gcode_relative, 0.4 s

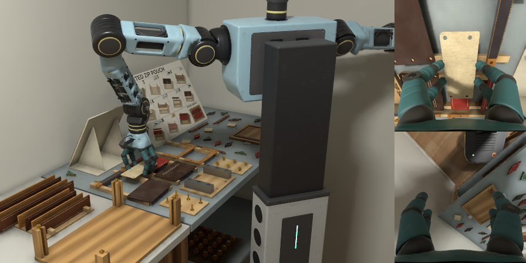R 304 -274 195, 0 0 -100, 0 100 0, 112, tips 19 -66 131, 19 66 131, -19 66 131, -19 -66 131. L 201 412 41, 0 -1 -100, 75 66 0, 53, tips 19 34 131, 19 -35 131, -19 -34 131, -19 34 131. Base. Camera -1285 683 739, 89 -29 -35, -31 -95 0

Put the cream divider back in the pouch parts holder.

T2 G91 G1 X-33.5 Y39.0 Z-1.8 A0.0 B0.0 C0.0 S37.7
